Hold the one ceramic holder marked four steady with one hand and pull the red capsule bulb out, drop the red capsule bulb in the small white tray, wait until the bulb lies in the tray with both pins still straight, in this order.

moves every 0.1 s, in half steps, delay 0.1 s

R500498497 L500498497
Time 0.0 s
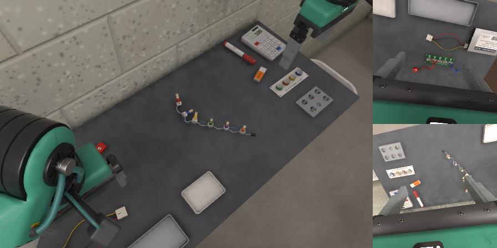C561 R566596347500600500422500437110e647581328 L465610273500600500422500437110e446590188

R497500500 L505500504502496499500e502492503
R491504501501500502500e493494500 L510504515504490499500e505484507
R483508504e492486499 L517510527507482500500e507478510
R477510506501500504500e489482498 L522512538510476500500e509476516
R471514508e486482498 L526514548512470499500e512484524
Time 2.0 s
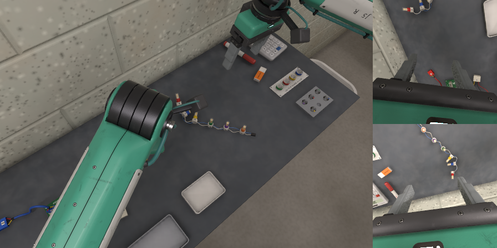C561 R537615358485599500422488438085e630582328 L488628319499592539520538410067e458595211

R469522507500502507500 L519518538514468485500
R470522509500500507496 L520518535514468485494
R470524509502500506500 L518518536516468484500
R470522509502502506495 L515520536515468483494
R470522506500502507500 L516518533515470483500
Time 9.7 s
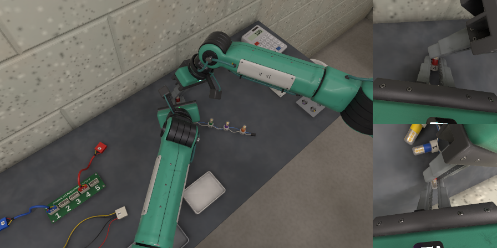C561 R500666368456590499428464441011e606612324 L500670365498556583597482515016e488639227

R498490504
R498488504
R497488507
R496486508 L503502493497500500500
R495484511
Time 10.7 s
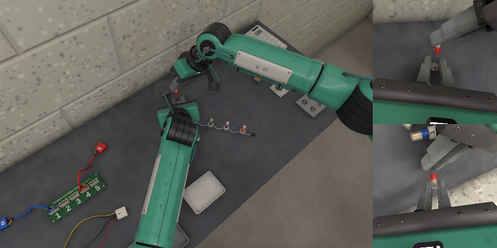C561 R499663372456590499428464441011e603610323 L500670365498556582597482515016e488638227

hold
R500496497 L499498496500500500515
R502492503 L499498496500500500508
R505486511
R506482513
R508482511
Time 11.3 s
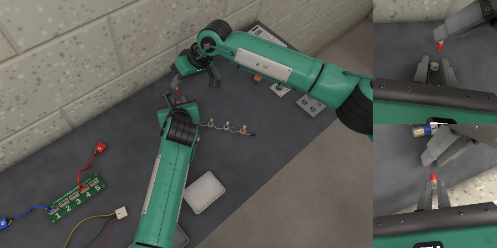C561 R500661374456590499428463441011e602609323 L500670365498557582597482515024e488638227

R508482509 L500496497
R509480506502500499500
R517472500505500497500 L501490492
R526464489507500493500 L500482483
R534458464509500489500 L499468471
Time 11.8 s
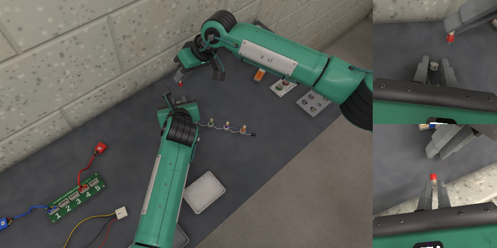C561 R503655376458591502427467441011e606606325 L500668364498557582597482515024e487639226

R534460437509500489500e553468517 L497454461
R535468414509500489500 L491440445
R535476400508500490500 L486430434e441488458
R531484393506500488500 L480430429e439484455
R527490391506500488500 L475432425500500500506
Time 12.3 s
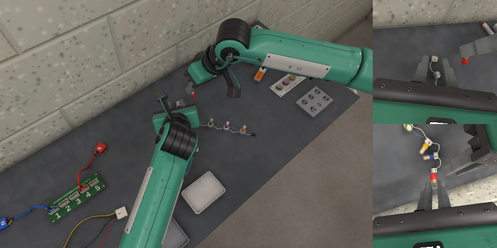C561 R512648354467594510424480439011e621599329 L497653350497556583597482515024e473637216

R521496390506498491500 L473436423
R520502386506498491500 L470436421500502500513
R518508385505500489500 L470440421
R513512389505500489500 L467442421500500500507
R509520391506500491500 L467444421
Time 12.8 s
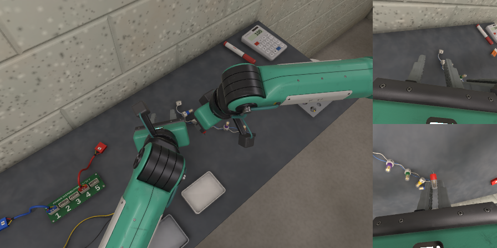C561 R517649326475596516423490437011e623596329 L490637330497556583597482515044e460633201

R506524393506500491500 L464446420499500498505
R502530401506500491500 L463446419e457474435
R498534416506500491500 L463448419500502500506e459474431
R494534436 L463450419e464476430
R495530450 L464452420500500500503e469476434
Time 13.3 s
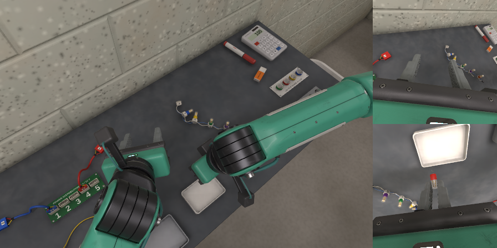C561 R517657303482596521422499437011e612597327 L480624309498556583597482515054e449628184

R492524464 L466454426
R494520475 L470460433
R496510488 L476470448
L484478463
L492486481
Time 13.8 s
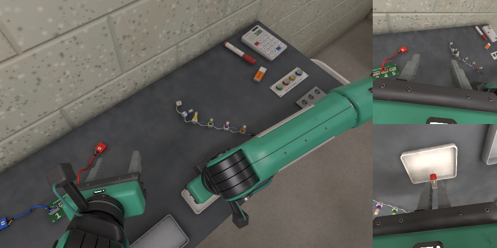C561 R516662298482596521422499437011e609600326 L472615294498556583597481515057e443623169

L500494493498500501503
hold
hold
hold
L502498499
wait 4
R503500500 L504498502
R504500502
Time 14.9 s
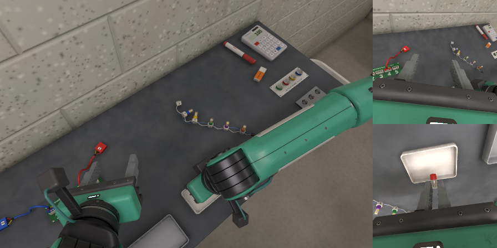C561 R516662298482596521422499437011e609600326 L472614293498556583597482515060e443622169

hold
L503498498
hold
hold
R502504496
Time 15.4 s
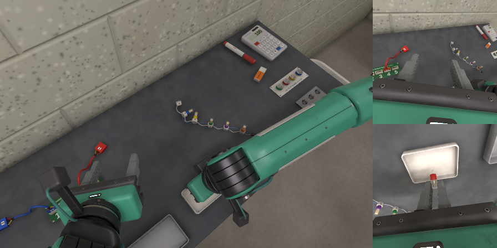C561 R516662298482596521422499437011e609600326 L472615293498556583597482515060e443622169

R502510496
R502516496
R502516499
R502512499
R502506499500500500514
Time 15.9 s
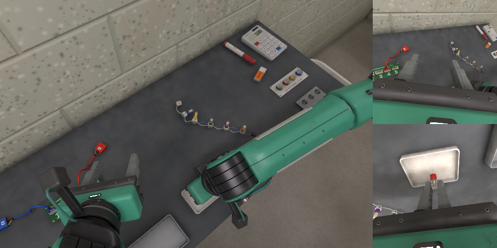C561 R516665298482596521422499437011e609602326 L472615293498556583597482515060e443622169

R502502499 L502498499
hold
hold
hold
hold
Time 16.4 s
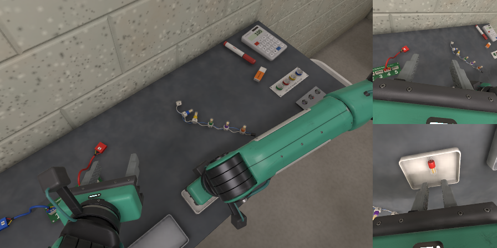C561 R516666298482596521422499437025e609602326 L472615293498556583597482515060e443622169

hold
R502480499e497486500
R502460499500500500505e501472502
R503436498e501466502
R505422497500500500525
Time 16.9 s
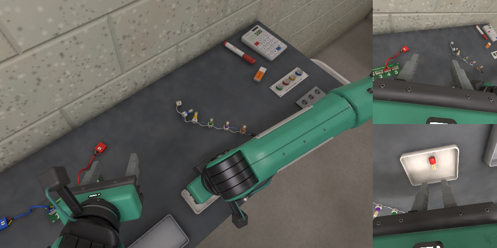C561 R516661298482596521422499437025e609597326 L472615293498556583597482515060e443622169

R507414495
R507416493500500500535
R505432494
R505450494
R505474497
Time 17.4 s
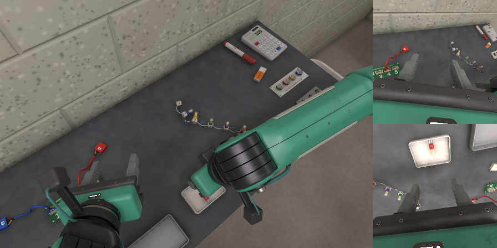C561 R517641296482596521422499437060e610588326 L472615293498556583597482515060e443622169

hold
R502498499
hold
hold
hold
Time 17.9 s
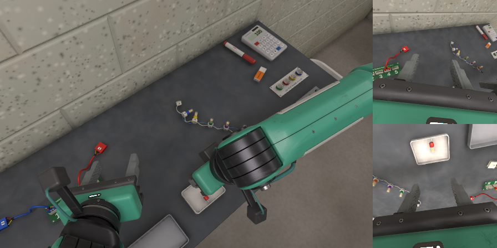C561 R517639296482596521422499437060e610587326 L472615293498556583597482515060e443622169

hold
hold
hold
hold
hold
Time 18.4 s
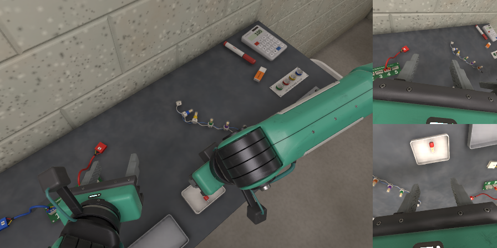C561 R517639296482596521422499437060e610587326 L472615293498556583597482515060e443622169

hold
hold
hold
hold
hold
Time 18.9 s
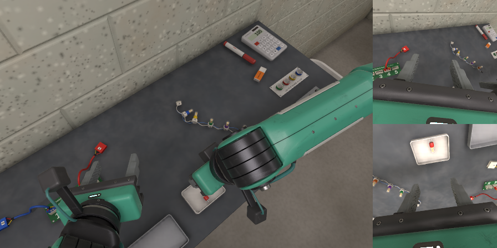C561 R517639296482596521422499437060e610587326 L472615293498556583597482515060e443622169

hold
hold
hold
hold
hold
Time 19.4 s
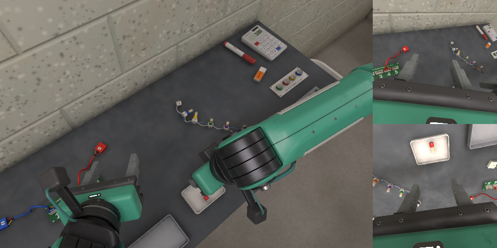C561 R517639296482596521422499437060e610587326 L472615293498556583597482515060e443622169

hold
hold
hold
hold
hold
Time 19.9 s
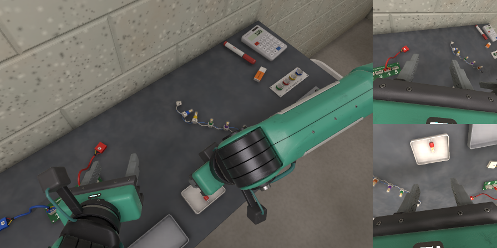C561 R517639296482596521422499437060e610587326 L472615293498556583597482515060e443622169

hold
hold
hold
hold
hold
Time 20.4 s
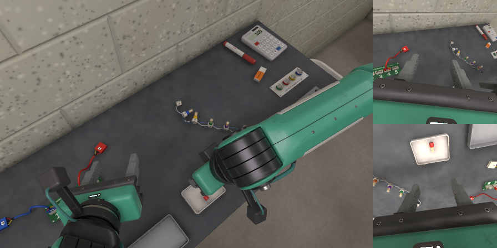C561 R517639296482596521422499437060e610587326 L472615293498556583597482515060e443622169

done
